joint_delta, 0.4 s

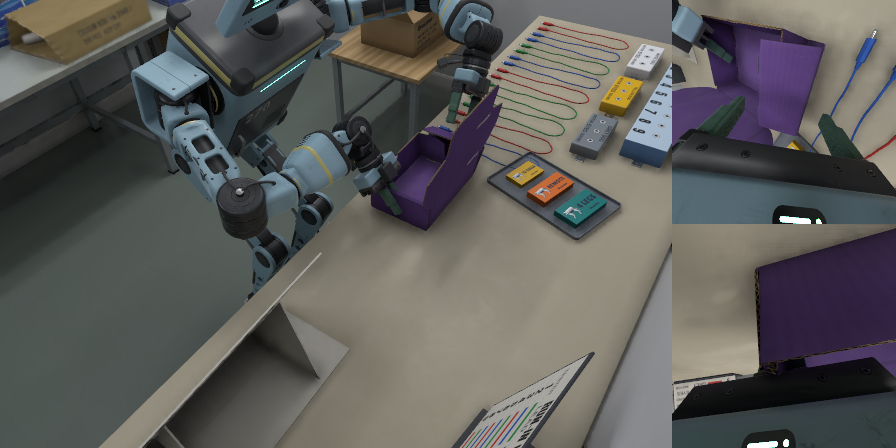R joints 110 26 -85 113 42 -90 84, 563 -70 35, 62 0 -79, 0 100 0, 9. L joints 132 55 -98 95 123 -61 29, 569 209 111, 11 -62 -78, 8 79 -61, 103. Torso joints 316. Base. Camera 1027 -837 913, -46 52 -72, 80 60 -7

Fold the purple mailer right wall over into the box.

R489501485499472512507499 L487504505500506512486500 B500500500
